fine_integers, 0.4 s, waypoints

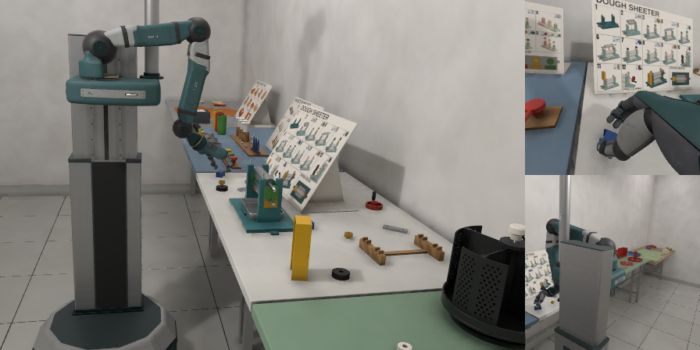R -27 448 888, -48 27 -84, 49 87 0, 35, tips 15 22 124, 21 72 125, 4 72 125. Base. Camera 1882 164 1389, -94 22 -26, 22 97 6
-2697,44804,88751,-6529,-24885,-1971,3516,1479,2189,12414,2123,7177,12543,365,7233,12498,0,0,0

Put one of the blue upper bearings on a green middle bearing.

-2591,44751,87104,-6538,-24893,-1982,3067,1521,2255,12370,2120,7032,12494,467,7144,12499,-10,0,6
